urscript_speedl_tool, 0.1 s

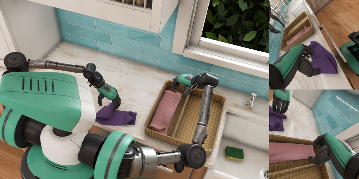R 244 966 924, -10 99 14, -60 -17 78, 44, tips 15 17 124, 21 77 125, 4 76 126, -12 77 121, -27 78 109. L -114 1042 884, -11 99 1, -96 -11 27, 56, tips 15 -11 124, 21 -82 125, 4 -82 125, -13 -82 122, -27 -85 109. Base. Camera 2030, 2 72 69, 100 -2 0

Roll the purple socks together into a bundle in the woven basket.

speedl(in_tool([0.000, 0.000, 0.000, 0.00, 0.00, 0.00]), a=5) # right
rq_move(137) # right
set_thumb([0.000, 0.000, 0.000]) # right
set_index([0.000, 0.000, 0.000]) # right
set_middle([0.000, 0.000, 0.000]) # right
set_ring([0.000, 0.000, 0.000]) # right
set_little([0.000, 0.000, 0.000]) # right
speedl(in_tool([0.006, 0.066, 0.001, 0.71, 0.02, 0.14]), a=5) # left
rq_move(106) # left
set_thumb([0.000, 0.000, 0.000]) # left
set_index([0.000, 0.000, 0.000]) # left
set_middle([0.000, 0.000, 0.000]) # left
set_ring([0.000, 0.000, 0.000]) # left
set_little([0.000, 0.000, 0.000]) # left
set_base([0.000, 0.000, 0.00])
